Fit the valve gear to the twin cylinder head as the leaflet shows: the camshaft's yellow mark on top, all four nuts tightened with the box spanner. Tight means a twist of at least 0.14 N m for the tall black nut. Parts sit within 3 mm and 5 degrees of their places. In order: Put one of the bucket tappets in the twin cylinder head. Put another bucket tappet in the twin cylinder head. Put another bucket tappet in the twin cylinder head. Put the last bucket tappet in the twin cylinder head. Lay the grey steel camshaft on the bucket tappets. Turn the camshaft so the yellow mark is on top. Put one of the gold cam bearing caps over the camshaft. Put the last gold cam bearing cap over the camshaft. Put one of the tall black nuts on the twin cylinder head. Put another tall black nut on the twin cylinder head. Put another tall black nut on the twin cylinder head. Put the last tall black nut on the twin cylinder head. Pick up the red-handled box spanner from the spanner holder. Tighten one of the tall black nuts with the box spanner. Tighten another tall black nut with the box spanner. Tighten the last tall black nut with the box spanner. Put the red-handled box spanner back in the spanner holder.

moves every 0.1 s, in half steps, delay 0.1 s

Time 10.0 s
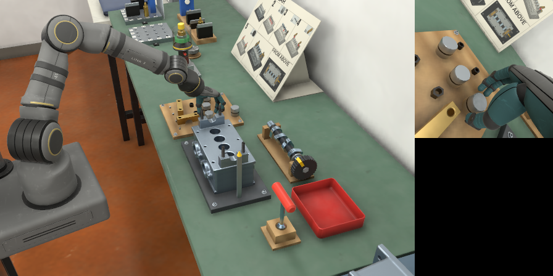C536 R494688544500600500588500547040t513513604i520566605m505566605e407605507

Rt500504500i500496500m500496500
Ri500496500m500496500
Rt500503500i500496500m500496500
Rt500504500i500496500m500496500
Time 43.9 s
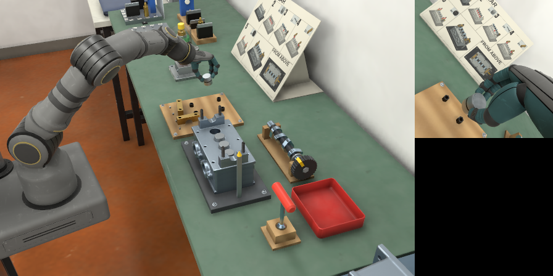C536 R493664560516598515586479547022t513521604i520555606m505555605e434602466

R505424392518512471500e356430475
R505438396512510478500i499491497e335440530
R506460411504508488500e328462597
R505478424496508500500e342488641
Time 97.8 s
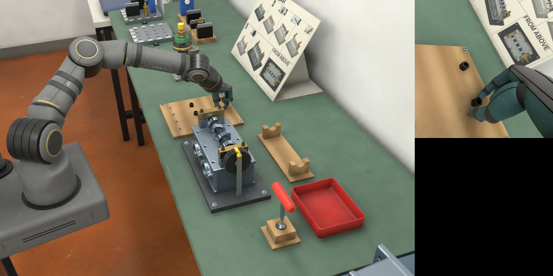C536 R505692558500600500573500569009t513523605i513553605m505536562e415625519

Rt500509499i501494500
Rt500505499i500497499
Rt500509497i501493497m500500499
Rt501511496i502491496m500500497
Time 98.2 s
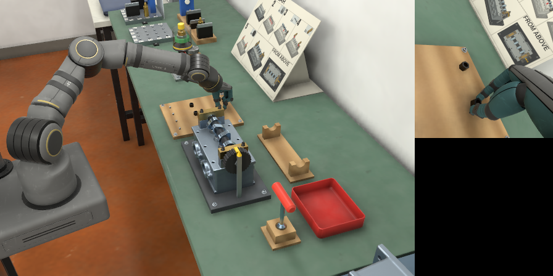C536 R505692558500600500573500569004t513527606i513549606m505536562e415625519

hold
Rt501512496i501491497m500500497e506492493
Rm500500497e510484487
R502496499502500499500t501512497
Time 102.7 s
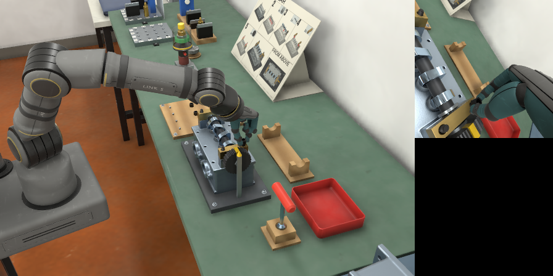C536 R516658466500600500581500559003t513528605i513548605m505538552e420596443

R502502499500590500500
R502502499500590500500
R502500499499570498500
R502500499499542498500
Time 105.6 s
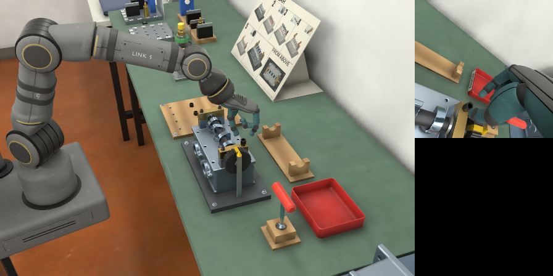C536 R516652466500600500600500495013t513521605i513557606m505536562e413590459

R474470569500490485500
R459472604503484475500
R453486617505480470500
R450502620508476466500
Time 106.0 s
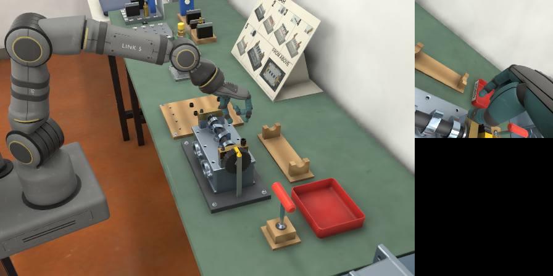C536 R512649477509600501600491501015t513520605i513558606m505536562e407588462

R452512619510474466500
R454518614510474466500
R456520609510476468500
R455526612509474475500
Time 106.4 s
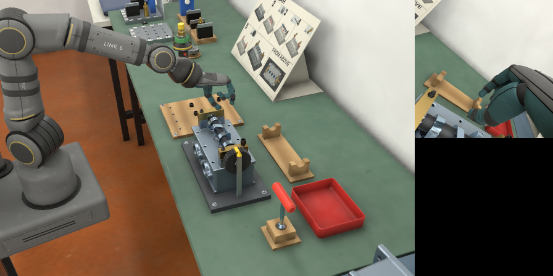C536 R504650497528596508595471514015t513520605i513558606m505536562e397586467

R455532616508470484500
R457542620506470493500
R458544619502470499500
R465542603499474507500
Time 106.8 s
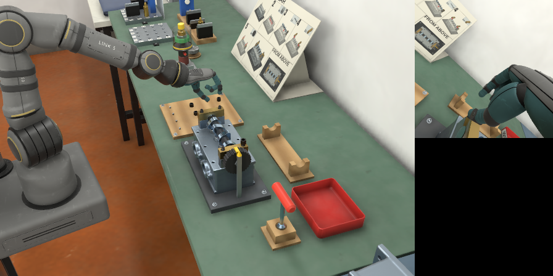C536 R498654514536592516589461525015t513520605i513558606m505536562e392587475

R472536585494478511500
R479530569491482515500
R480526562491484515500
R480526562490484517500
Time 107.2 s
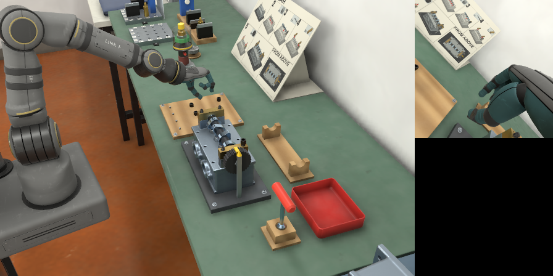C536 R492661529529594518586466538015t513520605i513558606m505536562e396588479

R480530562488484518500
R479536565488484518500
R475552571485482521500
R471570581482478525500
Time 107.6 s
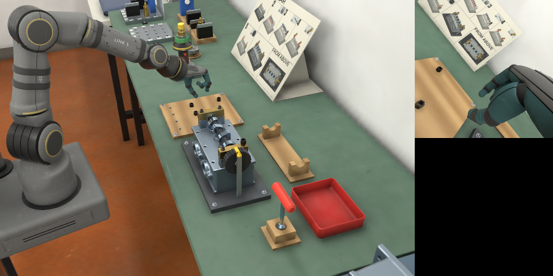C536 R488667541517598512585479548015t513520605i513558606m505536562e402589480

R475586575480478526500
R482594562481480523500
R489574537485488517500
R494544518
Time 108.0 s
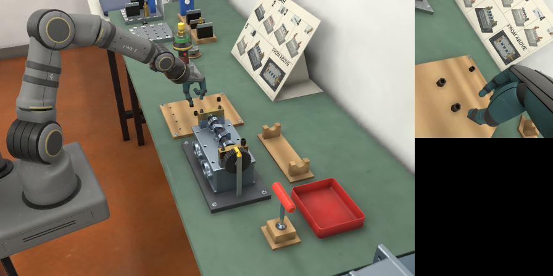C536 R484681552503600502581497559015t513520605i513558606m505536562e407595494

hold
hold
R501500497
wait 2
R501518497t500502500i500498500
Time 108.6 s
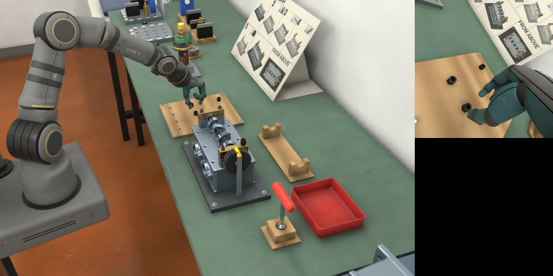C536 R483685554500600499580500560015t513520605i513558606m505536562e408598498

R503536497501502502500
R503546497
R502540499
R502526499
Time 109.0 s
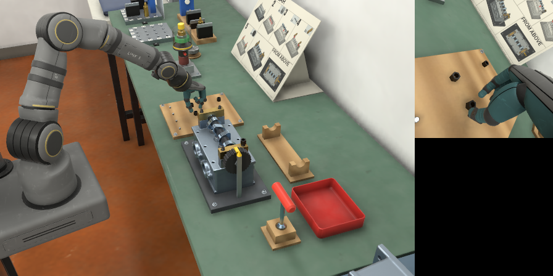C536 R483689553500600500580501560013t513522605i513557606m505536562e409600500

hold
hold
hold
R499502498500500500500
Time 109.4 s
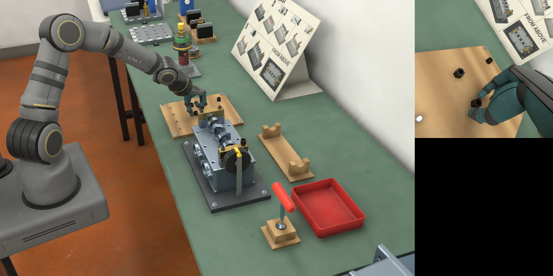C536 R484692554500600500580500559012t513522605i513556606m505536562e409601502

Ri499501500
hold
hold
Rt500505500i500494500
hold
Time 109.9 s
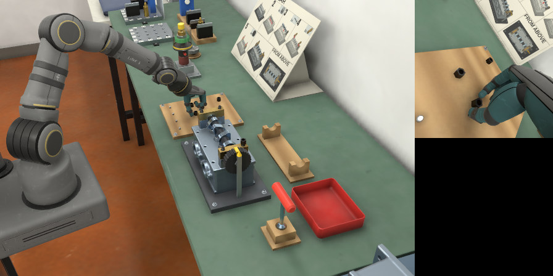C536 R483692554500600500580500559012t513522605i513557605m505536562e409601502

Rt500505500i501494500
R501504497t500505500i501492500
Rt500505500i501492500
Rt500505500i501491499
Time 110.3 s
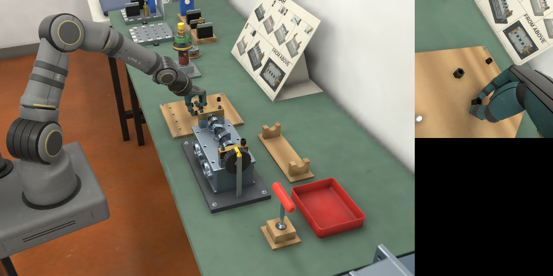C536 R484692554500600500580500559006t513527605i513553606m505536562e409601502

Rt500503499i501493498
Rt501507497i502489496m500500498
Rt501509497i502488496m500500497
hold
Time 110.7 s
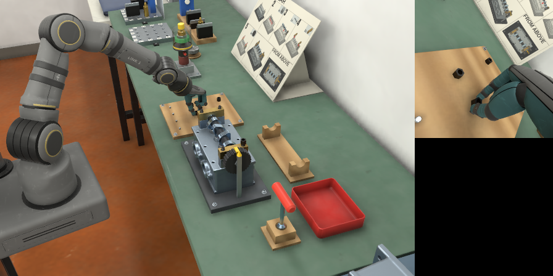C536 R484692554500600500580500559003t513528605i513550607m505536562e409601502

R498486496502500499500t501510497i502488496m500500497e487496499
R499454492503500497500m500500497e470484491
R502416480509500490500e459468469
R504392464516498482500e457452438
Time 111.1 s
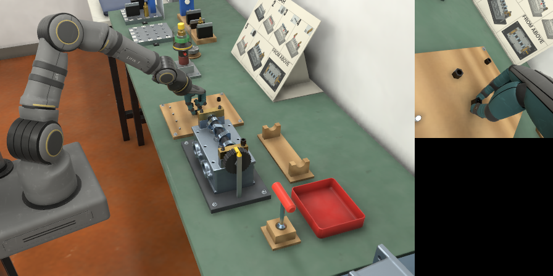C536 R484691553501600501581499559002t513529605i513549606m505537559e408600501

R509388442521498476500m500500497e465442406
R514396423523496471500e480442378
R516414418519498473500
R514436423514498477500m500500498
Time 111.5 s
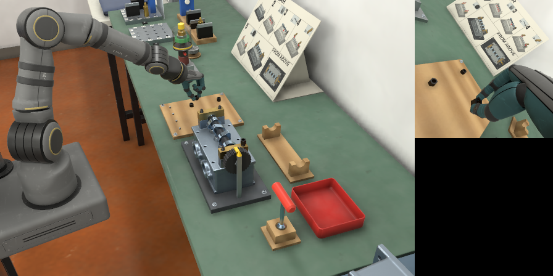C536 R485672546513598512578482559002t513528605i513549606m505537555e402591488

R511452433509498479500
R510462440507498480500
R513462432505498481500m500501499
R517456415502500480500
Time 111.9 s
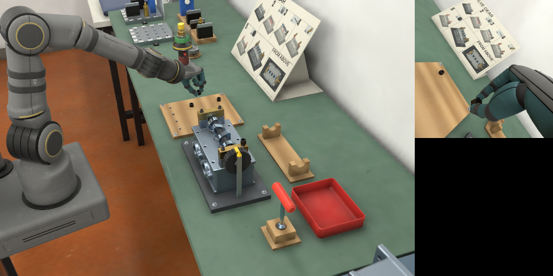C536 R487662534525595519575469559002t513528605i513549606m505537554e400587472

R519454405498500484500
R517460411495500489500e484504416
R516470424493498494500e490506433
R518474430492500497500e484504461
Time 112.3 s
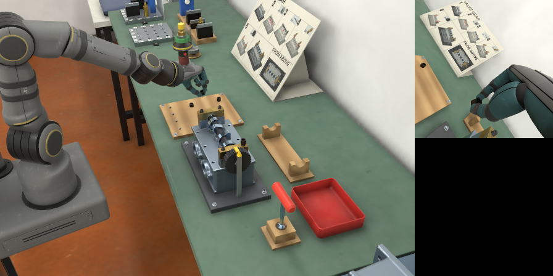C536 R490654520534592520571461559003t513528605i513549606m505538553e397586459

R520474418490500498500e474500485
R523472399488500498500e469500498
R526474385483498507500
R529476377481498517500
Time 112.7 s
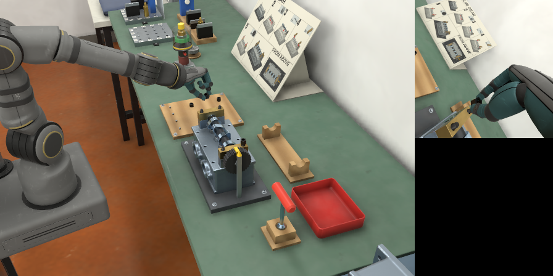C536 R493650507536592516570462561003t513528605i513549606m505538553e393587453

R531482372478498526500
R533490370481498532500
R533500370484498535500
R533512371487498538500
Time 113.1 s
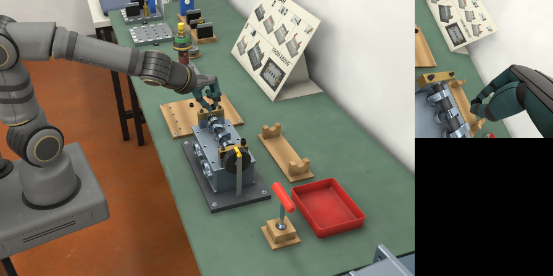C536 R498646486525597506572477565003t513528605i513549606m505538553e394586458

R529532388491498536500
R525552409494498533500e622542601
R517548443498498520500e596542581
R509528470e558530552
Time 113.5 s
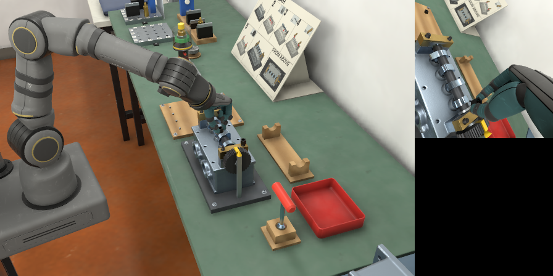C536 R502650468507600501574494567003t513528605i513549606m505538553e411589471

Re521512519
hold
hold
hold
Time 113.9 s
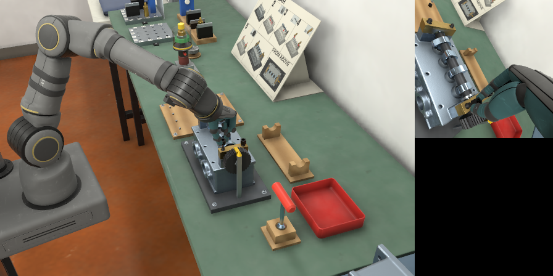C536 R503654462500600500574500567003t513528605i513549606m505538553e418593477

R501506502498500501500
R502512504e506506510
R502516504e509508516
R501516502e511510517
R501514502e511508515
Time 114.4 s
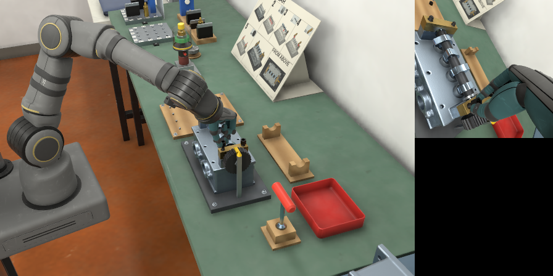C536 R503656462500600499574501567003t513528605i513549606m505538553e418594479

R502512499500506500500e508508518
R502508499500530500500e491504530
R502504499500558500500e469500541
R500502500500578500500t502511497i501490497
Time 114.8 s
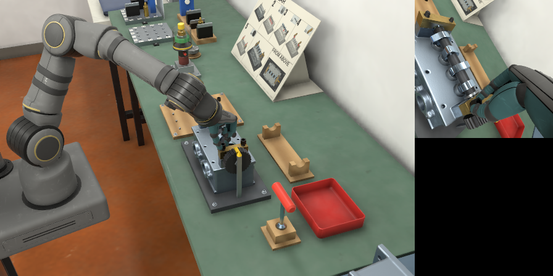C536 R503658462500600500580500561003t513528605i514548606m505538553e419595482

R500504500500588500500
R500504500500590500500
R502502499500586500500
R502500499499562498500
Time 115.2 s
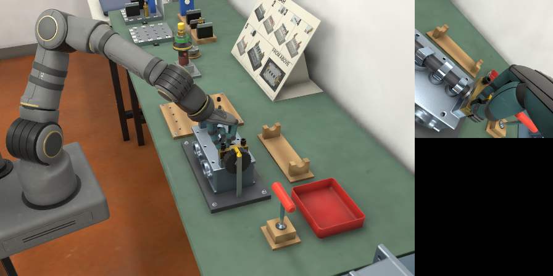C536 R503658462499600500599501516003t513528605i513549606m505538553e412596492

R503500501499534498500
hold
R502502499500504500500
hold
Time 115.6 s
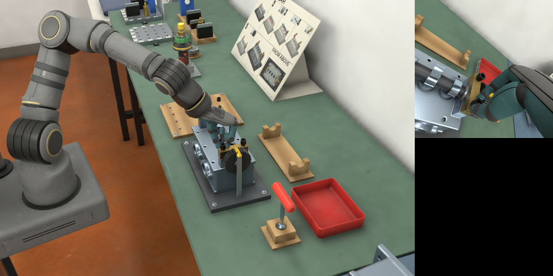C536 R503658462500600500600500495003t512528605i513549606m505538553e410600500

hold
Rt502506499i501495499
Rt499500500i500499500
Rt500499500i500501500
Rt500498500i500502500
Rt501498500
Rt501497500i500503500
Rt500493499i499509499m500499503
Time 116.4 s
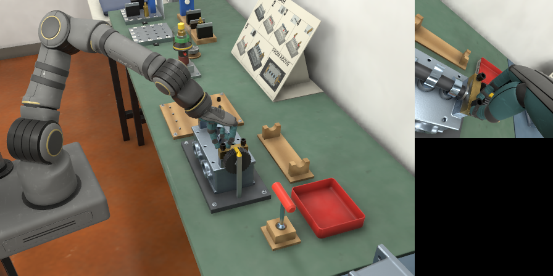C536 R503658462500600500600500495007t512525605i513551607m505538553e410600500

Rt500495499i499507499m500498504
Rt500498500m500499506
Rm500500503
Rm500500502
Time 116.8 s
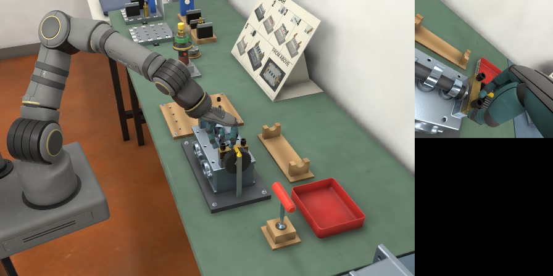C536 R503658462500600500600500495014t512520604i513557606m505536556e410600500

Rm500500502
R500488500
R500466500i500499500m500500502
R500458500m500500502
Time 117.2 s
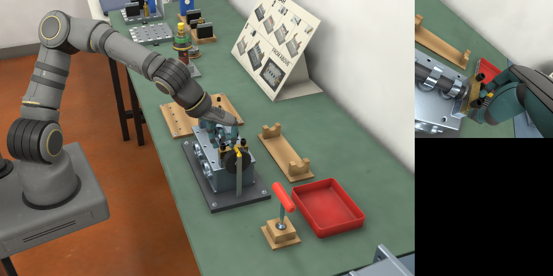C536 R503657462500600500600500495014t512521605i512558606m506536560e410600500

R500468500
Rm500500502
Rm500501501
hold
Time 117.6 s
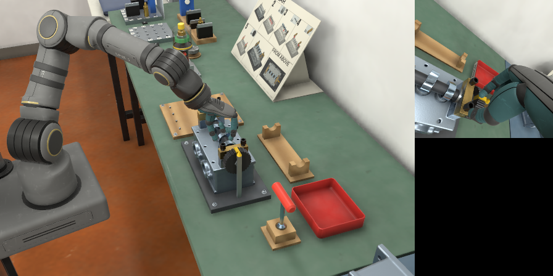C536 R503652462500600500600500495013t512521605i512558606m506536562e409600500

hold
R502484540500494494500t500499500i500501500
R500470582500488485500
R497470618503480475500e427502528
R496484632506474467500e420500520
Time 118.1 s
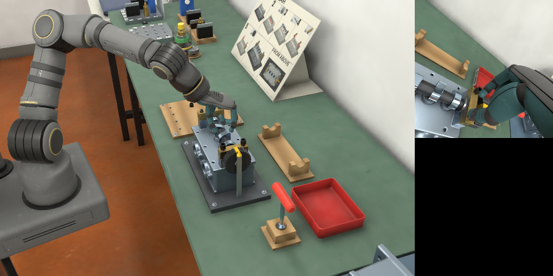C536 R503650470505600500600495499015t512520605i512558606m506537562e406600501

R494498632507472465500e422496506
R496508632509470464500e431488490
R495514630509468464500e444480475
R497518629510468468500e463476468
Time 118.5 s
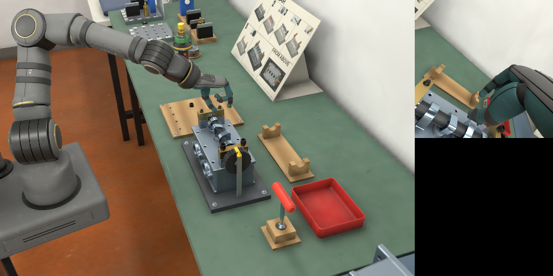C536 R503649493524597506596475514015t512520605i512559606m506537562e394599504

R497522629509466475500e484484476
R498526631506466482500e501498497
R499528634502464488500
R501532638501464491500
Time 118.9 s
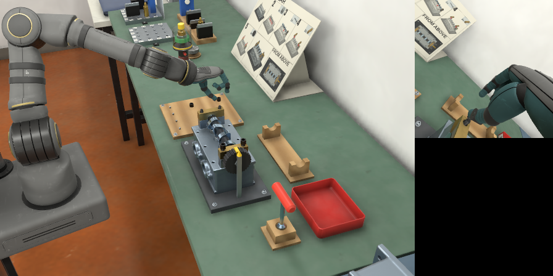C536 R503653515536592516587461531015t512520605i512559606m506537562e389597500

R503536637498462496500
R501538634496464502500
R502540631489464511500
R505542628484466518500
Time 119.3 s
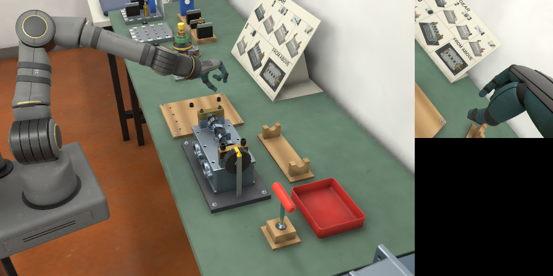C536 R503658538533592522578460549015t512520605i512559606m506537562e393601506

R506548625478466524500
R507556621475468528500
R504568615473470529500
R505582606473472529500
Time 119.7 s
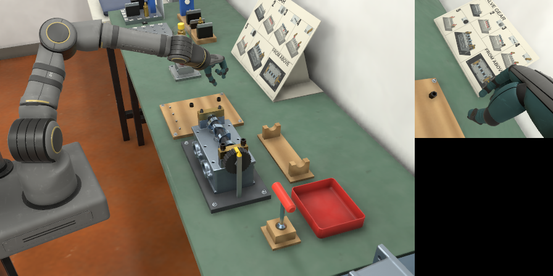C536 R503666559517597515570477567015t512520605i512559606m506537562e402610513

R504596587474476526500
R504598561478480524500
R503574533485488517500
hold
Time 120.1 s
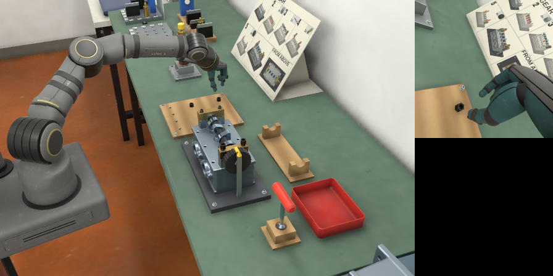C536 R502682574502600502562498578015t512520605i512559606m506537562e415625519

R501514502
hold
hold
hold
R503516497t500502500i500498500
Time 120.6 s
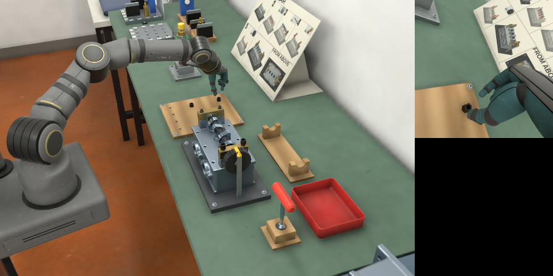C536 R502685575499600500561501579015t512520605i512559606m506537562e418629520

R502534495499500498500
R502544495
R500538496
R499524498
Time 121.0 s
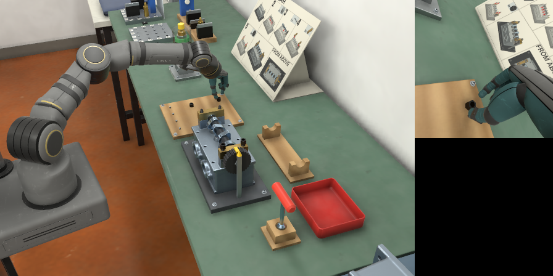C536 R503688574500600499561500579013t512521605i513557606m506537562e418631520

hold
hold
hold
Rt500507500i500494500
hold
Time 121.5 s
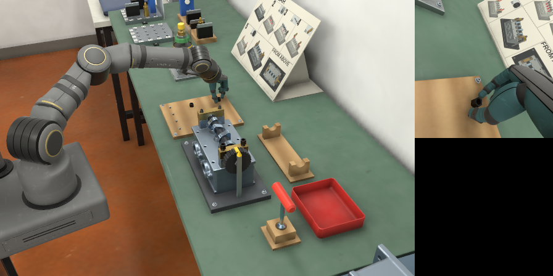C536 R503692574500600500561500579012t512522605i512557606m506537562e418632520

Ri501493499
Rt500507499i501492499
Rt500506499i501493499
Rt501504499i501497499
